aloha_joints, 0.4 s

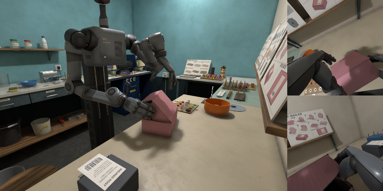R joints -15 8 -17 101 -47 -14 115, 568 -171 939, 69 56 -46, 69 -69 21, 0, tips 19 41 123, 25 60 126, 6 54 125, -13 49 119. L joints 48 13 -44 100 29 -111 81, 540 -38 1051, -29 -16 -94, -90 -29 32, 95, tips 17 9 123, 29 -102 125, 6 -103 125, -18 -102 121. Torso joints 745. Base. Camera 902 -669 1204, -58 76 -30, 80 61 -1
[0.838, 0.233, -0.764, 1.739, 0.513, -1.942, 1.411, 0.99, 0.017, 0.009, 0.123, 0.029, -0.102, 0.125, 0.006, -0.103, 0.125, -0.018, -0.102, 0.121, -0.267, 0.137, -0.290, 1.770, -0.822, -0.252, 2.014, 0.00, 0.019, 0.041, 0.123, 0.025, 0.060, 0.126, 0.006, 0.054, 0.125, -0.013, 0.049, 0.119, 0.745, 0.000, 0.000, 0.000]

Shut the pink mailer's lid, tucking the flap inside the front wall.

[1.051, 0.205, -0.962, 1.456, 0.745, -1.814, 1.417, 0.99, 0.017, 0.008, 0.123, 0.028, -0.102, 0.125, 0.006, -0.103, 0.125, -0.017, -0.103, 0.121, -0.260, 0.156, -0.301, 1.764, -0.804, -0.264, 2.013, 0.00, 0.018, 0.058, 0.116, 0.024, 0.045, 0.120, 0.006, 0.049, 0.123, -0.013, 0.050, 0.119, 0.745, 0.000, 0.000, 0.000]
